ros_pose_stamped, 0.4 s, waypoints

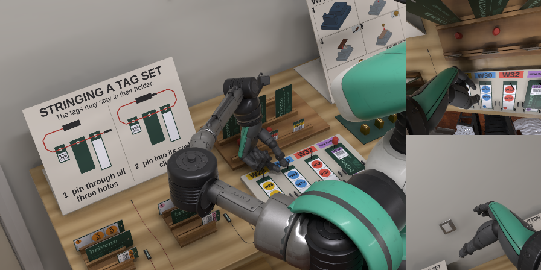R 457 -236 1324, 80 49 -34, 59 -75 31, 96, tips 15 -12 123, 21 106 124, 4 106 125, -13 107 122, -28 104 102. L 382 -54 899, -82 -14 -55, -52 -24 82, 5, tips 15 -33 125, 15 -61 125, 7 -44 74, -10 -40 65, -22 -40 58. Camera -266 766 1995, 54 -49 -69, -71 -70 -7
right_pose: {position: {x: 0.4573, y: -0.2365, z: 1.3241}, orientation: {x: -0.740, y: -0.351, z: -0.570, w: 0.060}}
right_gripper: {position: 0.0960}
right_thumb: {thumb_x: 0.0149, thumb_y: -0.0120, thumb_z: 0.1231}
right_index: {index_x: 0.0211, index_y: 0.1056, index_z: 0.1242}
right_middle: {middle_x: 0.0039, middle_y: 0.1063, middle_z: 0.1253}
right_ring: {ring_x: -0.0125, ring_y: 0.1067, ring_z: 0.1216}
right_little: {little_x: -0.0281, little_y: 0.1044, little_z: 0.1022}
left_pose: {position: {x: 0.3824, y: -0.0538, z: 0.8986}, orientation: {x: 0.714, y: -0.517, z: -0.331, w: 0.337}}
left_gripper: {position: 0.0046}
left_thumb: {thumb_x: 0.0148, thumb_y: -0.0328, thumb_z: 0.1246}
left_index: {index_x: 0.0155, index_y: -0.0613, index_z: 0.1254}
left_middle: {middle_x: 0.0067, middle_y: -0.0436, middle_z: 0.0743}
left_ring: {ring_x: -0.0098, ring_y: -0.0403, ring_z: 0.0646}
left_little: {little_x: -0.0218, little_y: -0.0398, little_z: 0.0581}

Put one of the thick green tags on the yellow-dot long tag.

right_pose: {position: {x: 0.4572, y: -0.2367, z: 1.3241}, orientation: {x: -0.740, y: -0.351, z: -0.571, w: 0.059}}
left_pose: {position: {x: 0.4210, y: -0.0517, z: 0.9820}, orientation: {x: 0.697, y: -0.622, z: -0.213, w: 0.287}}
left_gripper: {position: 0.0076}
left_thumb: {thumb_x: 0.0148, thumb_y: -0.0308, thumb_z: 0.1246}
left_index: {index_x: 0.0155, index_y: -0.0632, index_z: 0.1254}
left_middle: {middle_x: 0.0066, middle_y: -0.0436, middle_z: 0.0745}
left_ring: {ring_x: -0.0098, ring_y: -0.0403, ring_z: 0.0659}
left_little: {little_x: -0.0214, little_y: -0.0387, little_z: 0.0595}
